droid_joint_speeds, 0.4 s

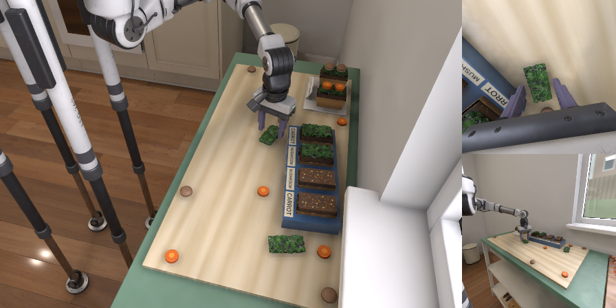R joints -54 93 103 124 95 78 51, 632 -49 840, 0 0 -100, -86 51 0, 53. Torso joints 654. Base. Camera 547 -846 1545, -3 70 -71, 100 4 0

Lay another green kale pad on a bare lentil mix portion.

[0.01, -0.03, 0.05, 0.00, 0.07, -0.04, -0.03, 0.57, 0.000, 0.000, 0.000, 0.000]
